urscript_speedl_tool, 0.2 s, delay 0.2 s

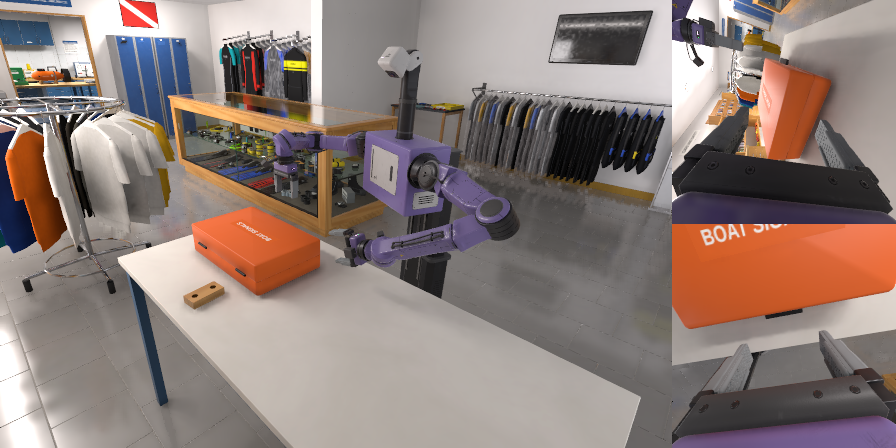R -193 525 1475, 0 100 0, -70 0 71, 94. L 17 605 1152, -68 28 68, 24 96 -15, 94. Base. Camera 776, 1 41 91, 100 -2 0

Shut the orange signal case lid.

speedl(in_tool([0.000, 0.000, 0.000, 0.00, 0.00, 0.00]), a=5) # right
rq_move(0) # right
speedl(in_tool([0.000, 0.000, -0.003, 0.00, 0.00, 0.00]), a=5) # left
rq_move(1) # left
set_base([0.000, 0.000, 0.00])
